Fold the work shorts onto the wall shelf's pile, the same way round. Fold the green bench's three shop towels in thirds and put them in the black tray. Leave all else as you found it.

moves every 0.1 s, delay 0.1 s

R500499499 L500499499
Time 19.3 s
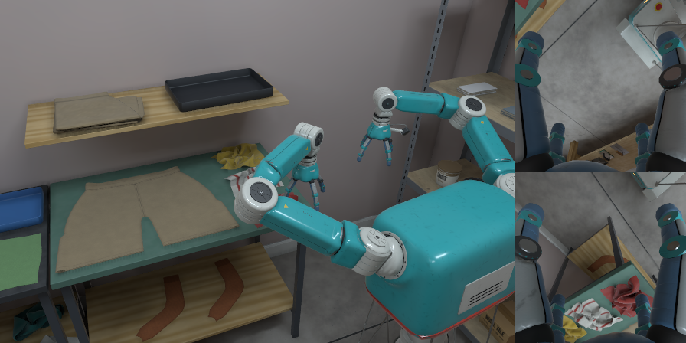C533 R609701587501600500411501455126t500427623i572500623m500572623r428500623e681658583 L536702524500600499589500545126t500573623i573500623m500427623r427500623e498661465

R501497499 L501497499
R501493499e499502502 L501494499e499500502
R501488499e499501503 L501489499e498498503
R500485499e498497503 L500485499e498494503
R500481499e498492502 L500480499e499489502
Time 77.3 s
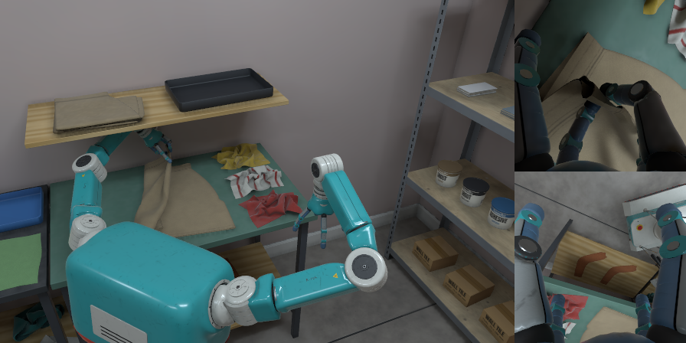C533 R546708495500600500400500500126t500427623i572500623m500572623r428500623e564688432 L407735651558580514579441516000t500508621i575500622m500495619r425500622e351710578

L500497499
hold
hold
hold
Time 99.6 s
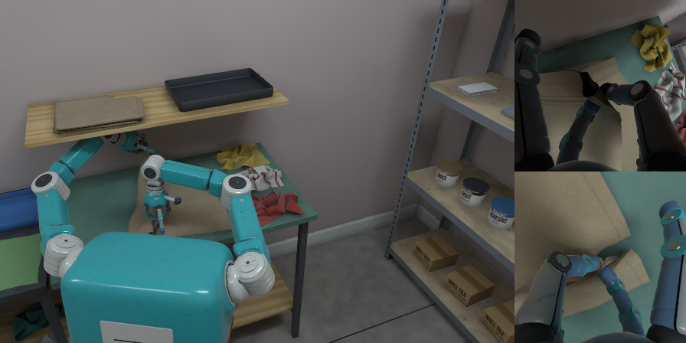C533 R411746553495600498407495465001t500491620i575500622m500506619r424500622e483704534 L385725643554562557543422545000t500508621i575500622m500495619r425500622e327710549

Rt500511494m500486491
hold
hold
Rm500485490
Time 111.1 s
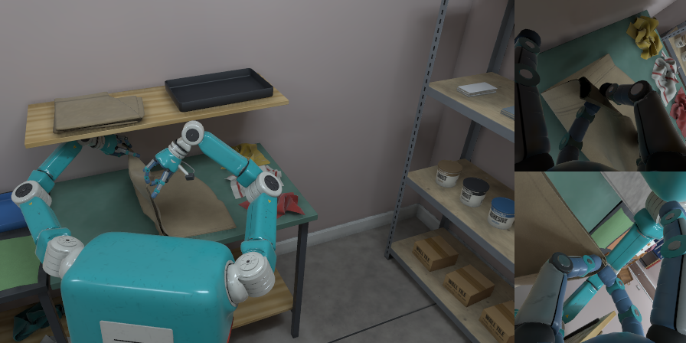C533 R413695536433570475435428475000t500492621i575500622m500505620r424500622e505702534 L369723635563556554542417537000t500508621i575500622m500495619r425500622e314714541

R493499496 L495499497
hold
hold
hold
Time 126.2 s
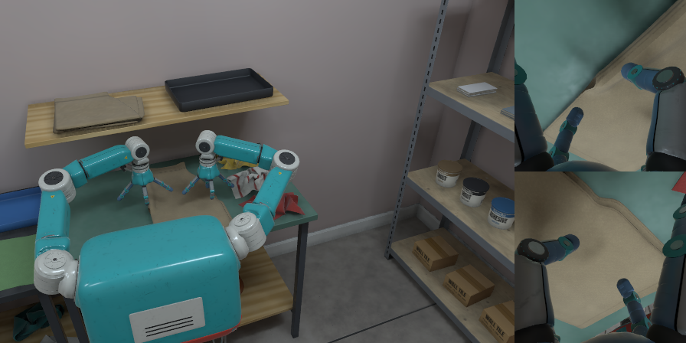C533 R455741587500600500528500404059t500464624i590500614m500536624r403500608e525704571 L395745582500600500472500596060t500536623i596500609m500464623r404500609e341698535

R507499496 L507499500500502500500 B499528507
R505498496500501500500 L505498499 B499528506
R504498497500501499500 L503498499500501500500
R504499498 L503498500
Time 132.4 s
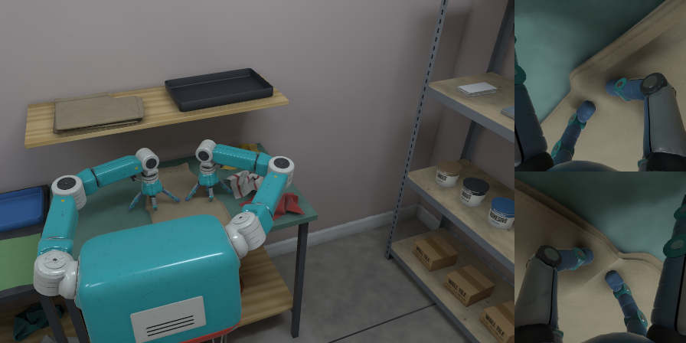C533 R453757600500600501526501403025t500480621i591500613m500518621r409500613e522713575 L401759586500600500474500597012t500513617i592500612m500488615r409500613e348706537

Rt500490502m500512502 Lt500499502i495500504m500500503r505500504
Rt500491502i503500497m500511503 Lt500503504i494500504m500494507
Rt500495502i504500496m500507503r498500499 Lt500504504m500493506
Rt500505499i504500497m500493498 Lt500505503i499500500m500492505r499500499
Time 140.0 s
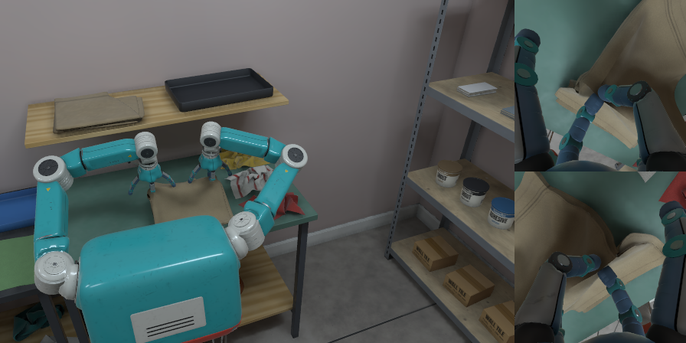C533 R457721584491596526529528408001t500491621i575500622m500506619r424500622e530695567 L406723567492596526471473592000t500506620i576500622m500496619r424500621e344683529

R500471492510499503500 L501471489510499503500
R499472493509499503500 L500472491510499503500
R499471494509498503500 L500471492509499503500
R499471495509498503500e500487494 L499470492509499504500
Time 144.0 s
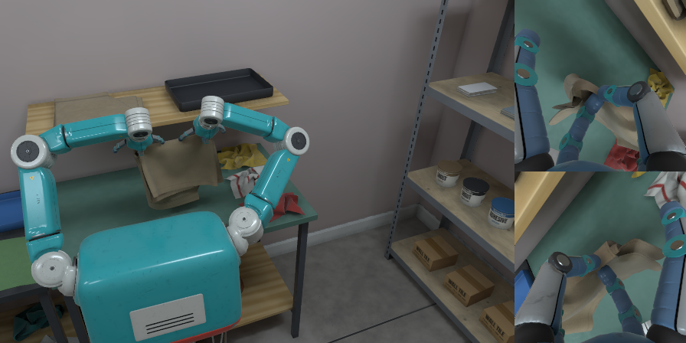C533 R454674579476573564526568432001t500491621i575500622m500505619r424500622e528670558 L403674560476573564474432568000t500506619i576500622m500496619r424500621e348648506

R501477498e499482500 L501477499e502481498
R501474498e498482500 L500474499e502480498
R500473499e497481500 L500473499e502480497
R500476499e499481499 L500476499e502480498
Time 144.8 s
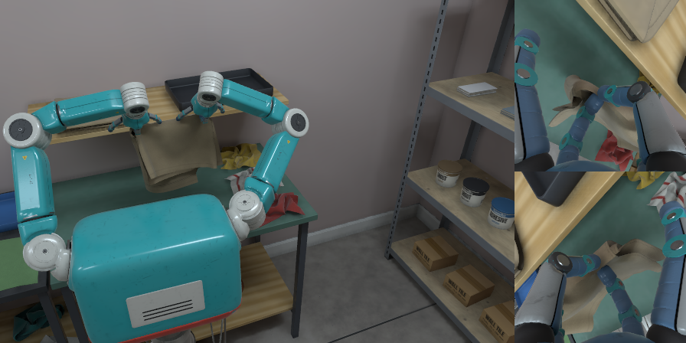C533 R454654579476573564526569432001t500491621i575500622m500505619r424500622e527654558 L403654560476573564474431568000t500506619i576500622m500496619r424500621e349631504

R501479499e501482499 L501479499e501481499
R501479499e501482499 L501479498e501481499
R500479499e500482499 L500479499e500481499
R500479499e500482499 L500479499e500481499
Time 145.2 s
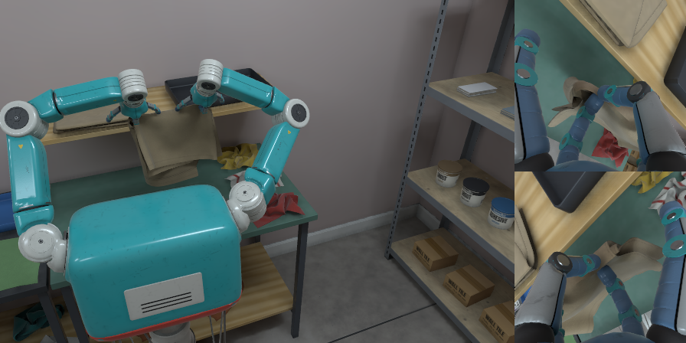C533 R454647579476573564526569432001t500491621i575500622m500505619r424500622e527647557 L403647560476573564474431568000t500506619i576500622m500496619r424500621e349624504

R500480499e501482499 L500480499e500481499
R500478499e500481499 L500478499e501480499
R500478499e500481500 L500478499e501480499
R500479499e500482500 L500478499e501480499
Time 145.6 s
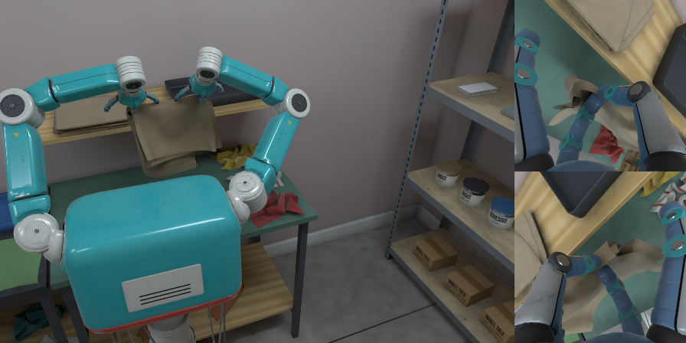C533 R454637579476573564526569432001t500491621i575500622m500505619r424500622e526637557 L403637560476573564474431568000t500506619i576500622m500496619r424500621e350614503

R500479499e500482500 L501479499e501481499
R501479499e500482500 L501479499e500481500
R501477499e500481500 L500477499e500480500
R500477499e500480500 L500478499e500480499
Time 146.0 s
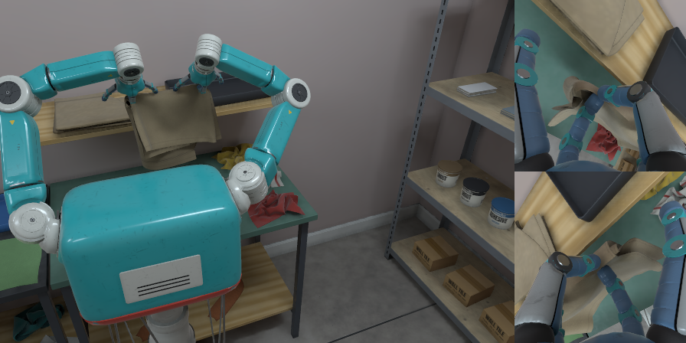C533 R454628579476573564526568432001t500491621i575500622m500505619r424500622e526629557 L403628560476573564474431568000t500506619i576500622m500496619r424500621e350605503

R500478499e500481500 L500479499e500480499
R500479499e500481500 L500479499e500480500
R500478499e500480500 L500477499e500479500
R500477499e500480500 L500476499e500479500
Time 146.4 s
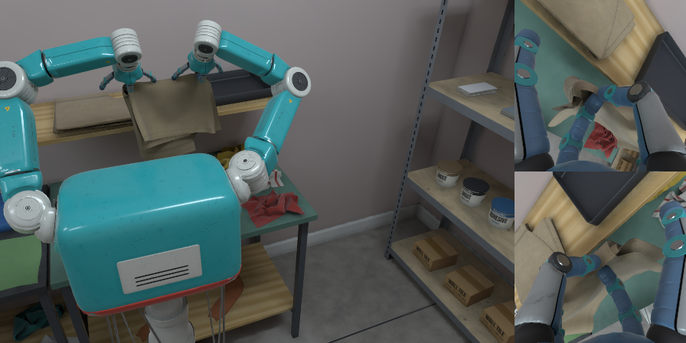C533 R454619579476573564526569432001t500491621i575500622m500505619r424500622e526620557 L403619560476573564474431568000t500506619i576500622m500496619r424500621e350596503

R500478499e500480500 L500478499e500480500
R500477499e500481500 L500478499e500480500
R500477499e499481501 L500478499e501480500
R501477499e499481501 L500477499e501480500
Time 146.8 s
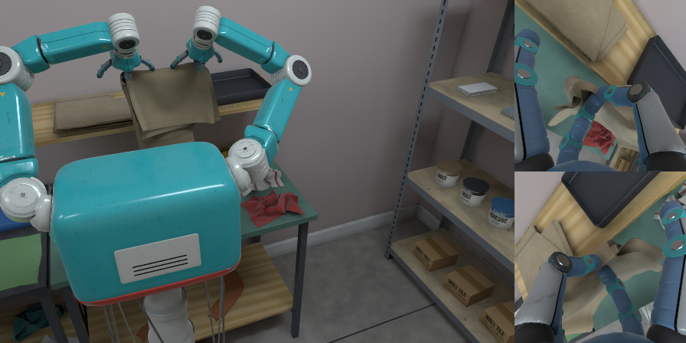C533 R453611579476573564526569432001t500491621i575500622m500505619r424500622e526613557 L403611560476573564474431568000t500506619i576500622m500496619r424500621e350590503

R501480498e500482500 L500479498e500481500
R501480499e500482500 L501480498e500481500
R500479499e500482501 L500480499e500481501
R500478499e499481501 L500478499e500481501
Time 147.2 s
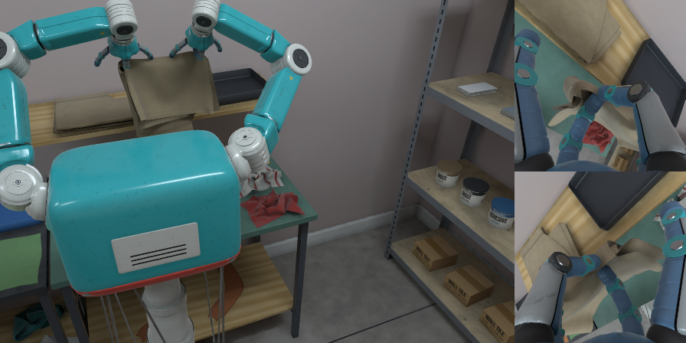C533 R454602579476573564526569432001t500491621i575500622m500505619r424500622e525605557 L403603560476573564474431568000t500506619i576500622m500496619r424500621e350581503

R500478499e500481501 L500478499e500481500
R501479499e500482501 L500479499e500480500
R501479498e500482501 L501479499e500480501
R500478498e499481501 L500477499e500480501
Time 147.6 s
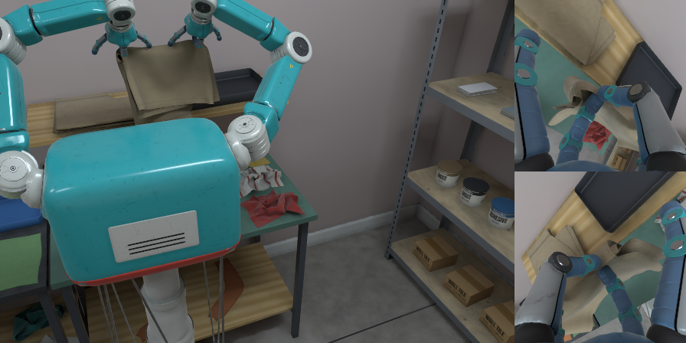C533 R454593579476573564526569432001t500491621i575500622m500505619r424500622e525595558 L403593560476573564474431568000t500506619i576500622m500496619r424500621e350570503

R500478499e499481501 L500478499e500480501
R500479499e500482501 L500480499e499481501
R500483499e500484502 L501483498e499482502
R500486499e500487502 L501486498e499485502
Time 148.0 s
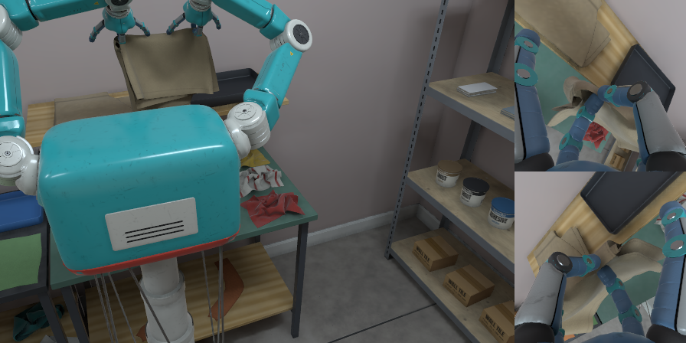C533 R454585579476573564526569432001t500491621i575500622m500505619r424500622e525587558 L403585560476573564474431568000t500506619i576500622m500496619r424500621e350562503

R500489499e500491501 L500490499e499490502
R500493498e499496501 L500494499e500496501
hold
hold
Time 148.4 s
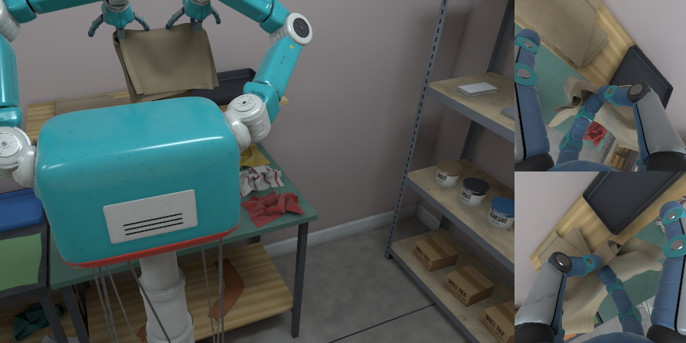C533 R453582579476573564526568432001t500491621i575500622m500505619r424500622e524585559 L403583560476573564474431568000t500506619i576500622m500496619r424500621e349560504

L501497498500500500500
hold
R501498499
L500498499
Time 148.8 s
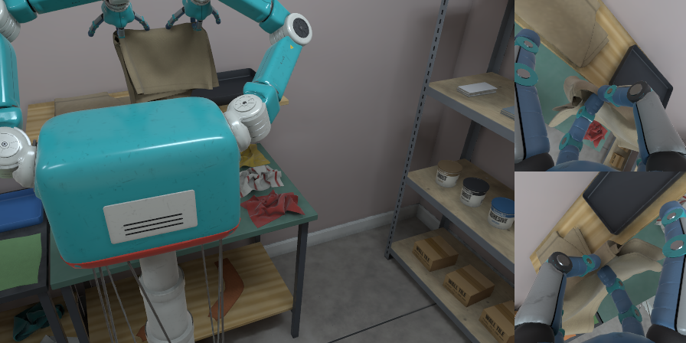C533 R453582579476573564526569432001t500491621i575500622m500505619r424500622e524585559 L403582560476573564474432568000t500506619i576500622m500496619r424500621e350560504

hold
B500500508
B500500524
R499498498500499500500 B500500540
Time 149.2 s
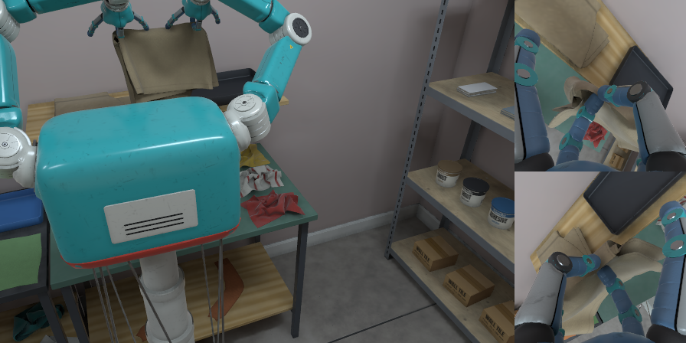C533 R452582580475573564527569432001t500491621i575500622m500505619r424500622e524585559 L402583560475573564473432568000t500506619i576500622m500496619r424500621e349560504

L499498498 B500501546
L498498499 B500503539
B500504523
hold
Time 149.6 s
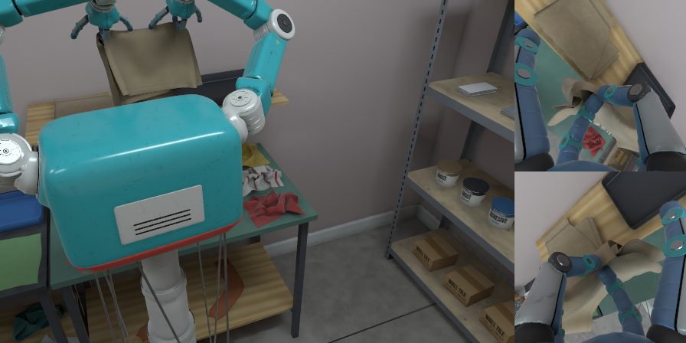C533 R439582582468573560535568436001t500491621i575500622m500505619r424500622e512585571 L391582556468573560465432564000t500506619i576500622m500496619r424500621e346560493

R503498499 L503498499
hold
hold
L500498499
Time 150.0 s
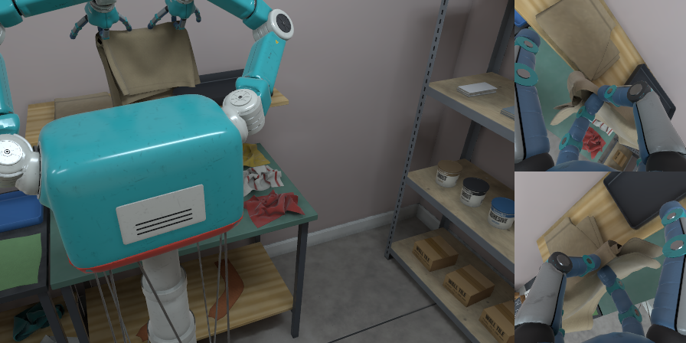C533 R439582582467573560535569436001t500491621i575500622m500505619r424500622e512585571 L392582556467573560465431564000t500506619i576500622m500496619r424500621e346560493

hold
hold
hold
hold
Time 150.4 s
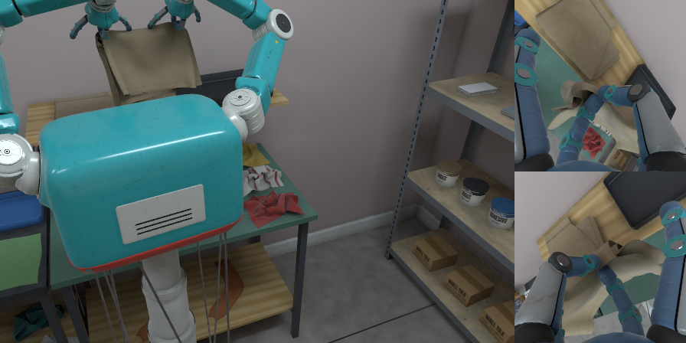C533 R439582582467573560535568436001t500491621i575500622m500505619r424500622e512585571 L392582556467573560465432564000t500506619i576500622m500496619r424500621e346560493

B500500500
hold
hold
hold
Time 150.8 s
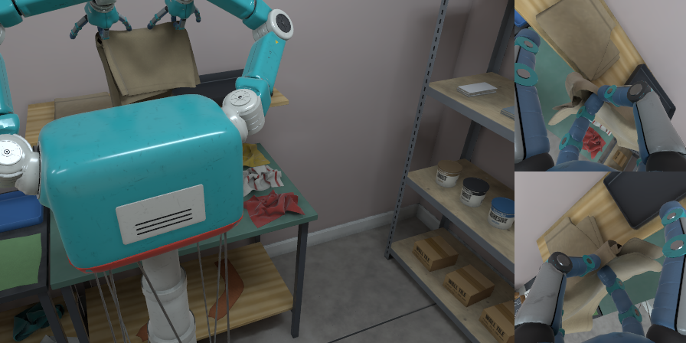C533 R439582582467573560535568436001t500491621i575500622m500505619r424500622e512585571 L392582556467573560465432564000t500506619i576500622m500496619r424500621e346560493

hold
hold
hold
hold
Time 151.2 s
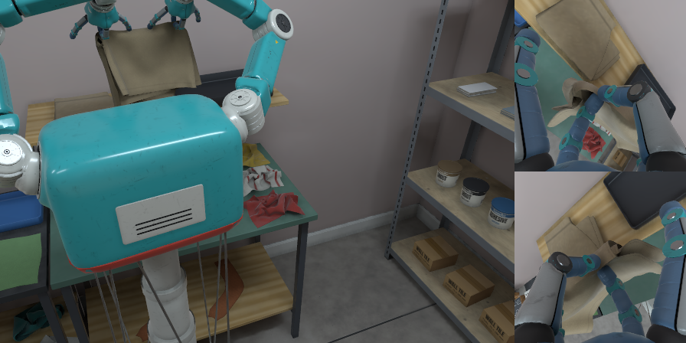C533 R439582582467573560535568436001t500491621i575500622m500505619r424500622e512585571 L392582556467573560465432564000t500506619i576500622m500496619r424500621e346560493

hold
hold
hold
hold
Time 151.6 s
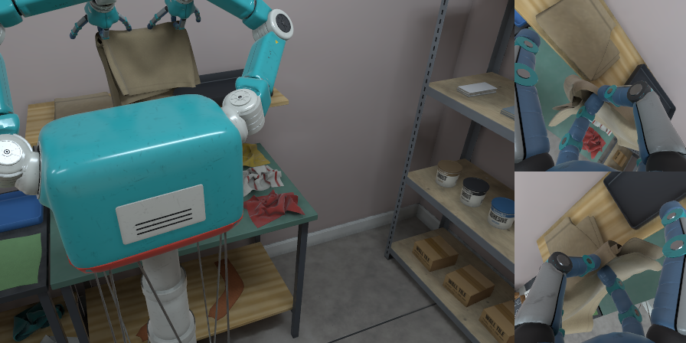C533 R439582582467573560535568436001t500491621i575500622m500505619r424500622e512585571 L392582556467573560465432564000t500506619i576500622m500496619r424500621e346560493

hold
hold
hold
hold
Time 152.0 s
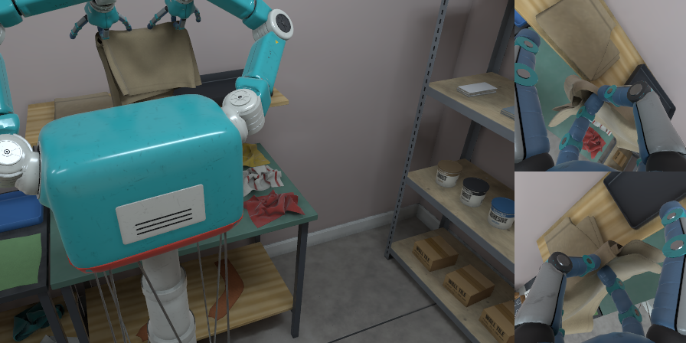C533 R439582582467573560535568436001t500491621i575500622m500505619r424500622e512585571 L392582556467573560465432564000t500506619i576500622m500496619r424500621e346560493

R500499499 L500499499
R497499501501500500500 L497499501501500500500
R493499503502500501500e499496498 L492499504502501501500
R488498505503500502500e500493496 L487498507503501502500
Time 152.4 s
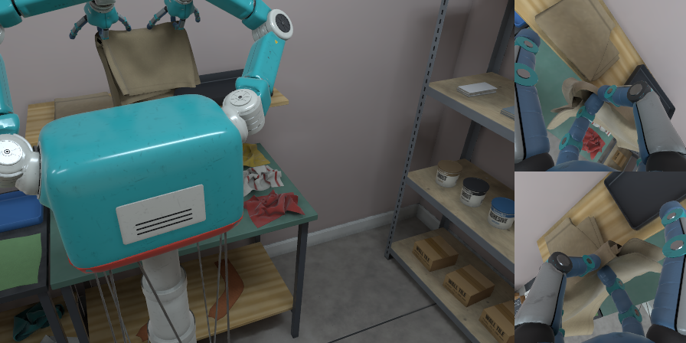C533 R438582582467572561535569437001t500491621i575500622m500505619r424500622e512585571 L391582557467572561466431564000t500506619i576500622m500496619r424500621e346560493

R485498507503501502500e498491496 L484498509503501502500
R481499510504501502500e494492498 L480499511504501502500
R477499512505500503500e489496501 L476499514506502502500
R473500514506500504500 L472499517506502502500
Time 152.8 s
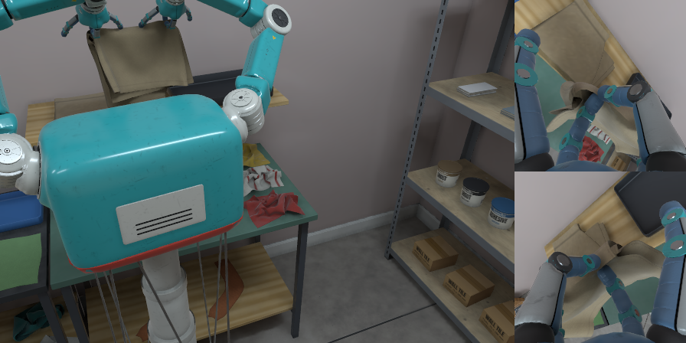C533 R429582588465567565532574441000t500491621i575500622m500505619r424500622e509581570 L382582563467567566470426560000t500506619i576500622m500496619r424500621e339562492

R470499516507501504500 L468499519507502503500
R469499517507501504500 L468499519507503503500
R469499516507500504500 L468499518507503503500
R470499516507500504500 L468499518507502503500
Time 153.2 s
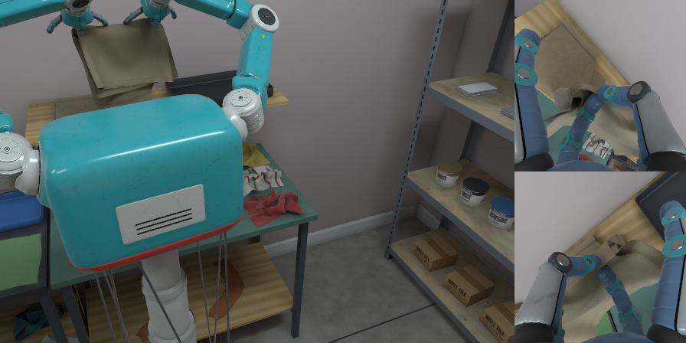C533 R417583595463560571528580447000t500491621i575500622m500505619r424500622e502582572 L369583571467560573474420554000t500506619i576500622m500496619r424500621e331566491

R470500516507501504500 L468499519507502504500
R469500516507501504500 L468499519508502504500
R469499516508501504500 L468499519508503503500
R470499517508501504500 L469499519507503503500
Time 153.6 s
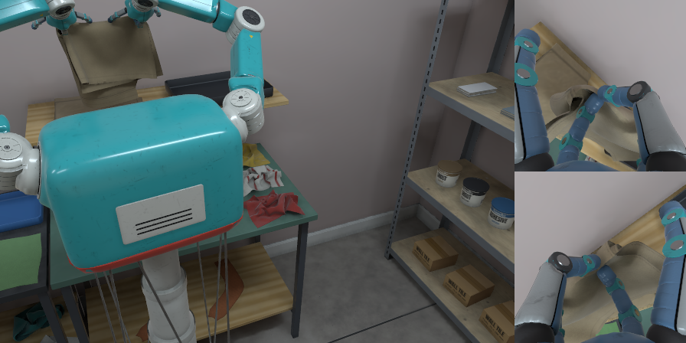C533 R402583603461549578522587457000t500491621i575500622m500505619r424500622e489584574 L353583581467549581481413545000t500506619i576500622m500496619r424500621e321573488

R472499519507500504500e477510503 L469499520507502503500
R475500521506500504500 L472499523507502503500
R477501523507500503500 L475500525507501503500
R479501525507499503500 L477500528507501503500t500488492e498511507
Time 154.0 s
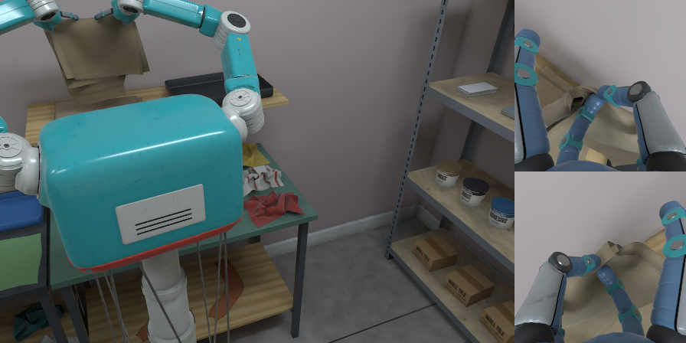C533 R391583612459540582517592464000t500491621i575500622m500505619r424500622e482587575 L342583590467541585486409538000t500506619i576500622m500496619r424500621e317577488

R480501527506498504500 L478500529507501503500e501510509
R482501528506499504500 L480500530507501502500e503512512
R482501529507499503500 L481501530507500502500e504513514
R481500529507499503500 L480502530507500502500e506513515
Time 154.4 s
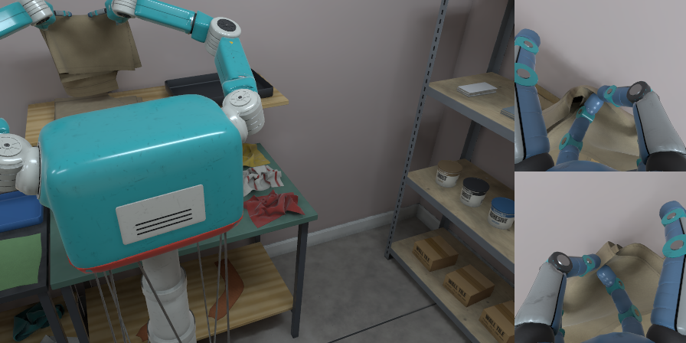C533 R382585625456531585514595473000t500491621i575500622m500505619r424500622e475592575 L332584604467531589489405529000t500506619i576500622m500495619r424500621e317582493

R481501528506498504500 L480502531507501502500
R482503528506498504500 L480502530507501503500
R483502527506499503500 L481501529507500503500
R485503524506499503500 L484503526506500502500
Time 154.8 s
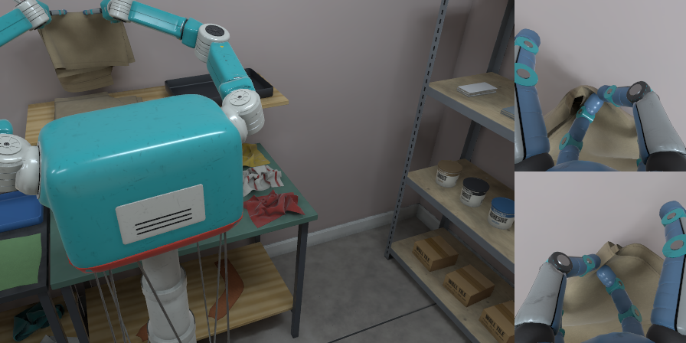C533 R372586640453520586509598482000t500491621i575500622m500505618r424500622e465597574 L322586620467520592493402519000t500506619i576500622m500495619r424500621e322590502

R487504521505498503500 L486504523505500502500
R491507517504499502500 L490506518504500502500
R495507512503499502500 L494508513504500501500
R497507508 L496508509
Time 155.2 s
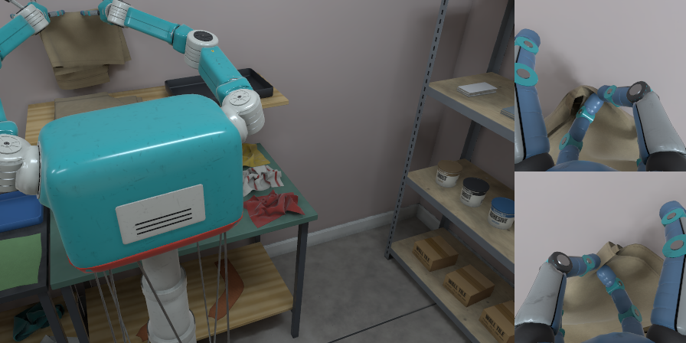C533 R368590648451513586507599488000t500491621i575500622m500505618r424500622e458600572 L317590629467514593495401513000t500506619i576500622m500495619r424500621e328595508

R498505505501499501500 L497505505502500501500
R499502502 L499502502t500487492
hold
hold
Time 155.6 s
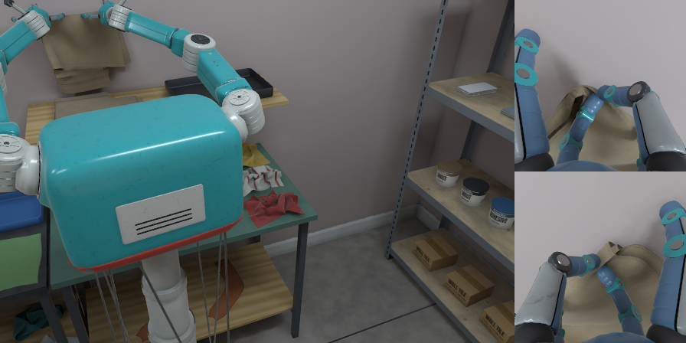C533 R367592650450513586506599489000t500491621i575500622m500505618r424500622e457602572 L316592631467512594496401511000t500505620i576500622m500495619r424500621e330597510

Lm500520485
hold
L501498498
R502497498
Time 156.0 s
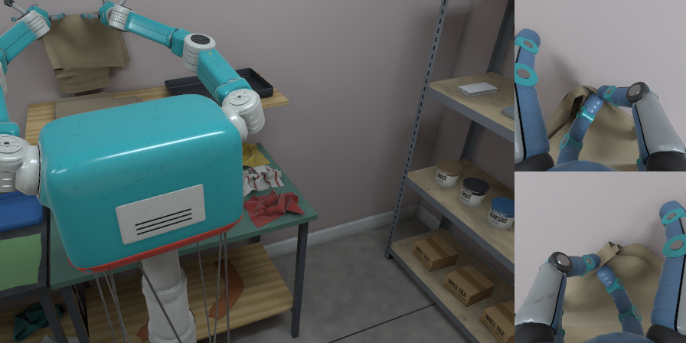C533 R367592650450512586506599489000t500491621i575500622m500505618r424500622e457602572 L316592631467512594496401511000t500505620i576500622m500495620r424500621e330597510

hold
hold
hold
hold
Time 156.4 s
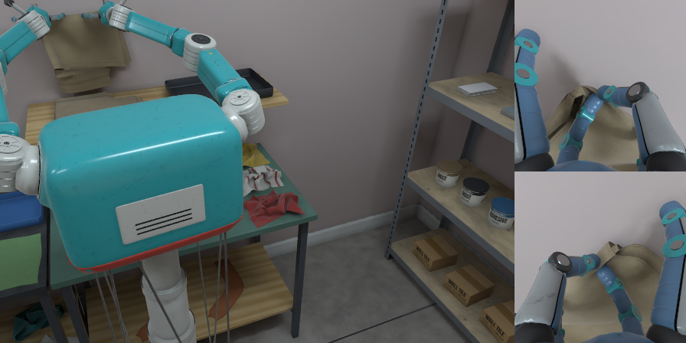C533 R367591650450512586506599489000t500491621i575500622m500505618r424500622e457602572 L316592631467512594496401511000t500505620i576500622m500495620r424500621e329597509

hold
R501497498
hold
hold
hold
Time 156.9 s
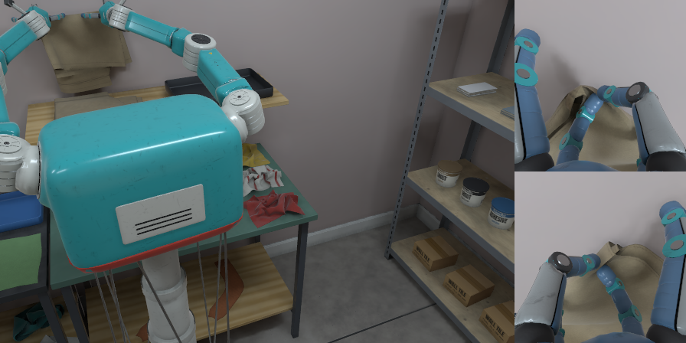C533 R367591650450513586506599489000t500491621i575500622m500505618r424500622e457602572 L316592631467512594496401511000t500505620i576500622m500495620r424500621e329597509

hold
hold
hold
hold
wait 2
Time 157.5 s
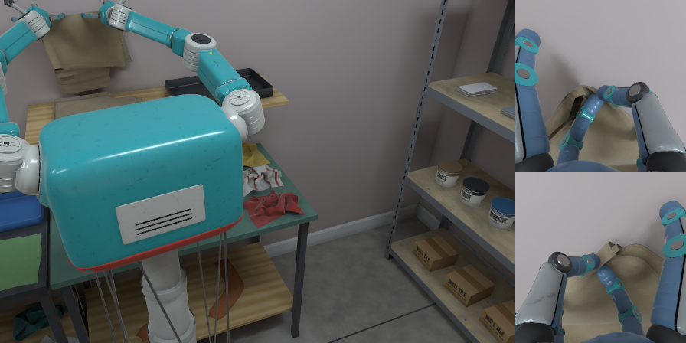C533 R367591650450513586506599489000t500491621i575500622m500505618r424500622e457602572 L316592631467512594496401511000t500505620i576500622m500495620r424500621e329597509

R501499498
R501501497 L501501498
R502504496500501499500 L502504496499500499500
R502509494499501499500 L502509494498500499500
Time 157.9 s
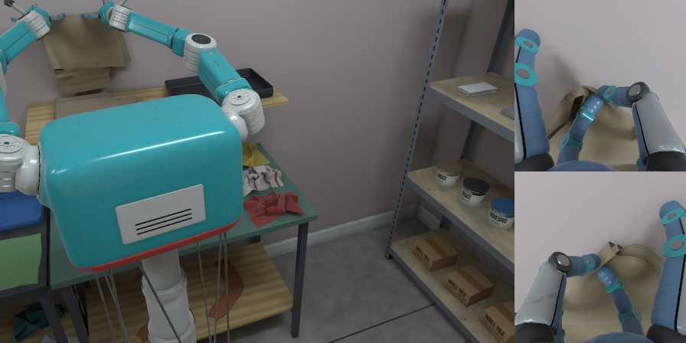C533 R367592649450512586506599489000t500491621i575500622m500505618r424500622e458602572 L316592631467512594496401511000t500505620i576500622m500495620r424500621e329597509

R503514493498501499500 L502512493498500499500
R503515493497501499500 L503515493497500499500
R503514493497501498500 L504515493497500499500
R503515492497501498500 L503514492497500499500
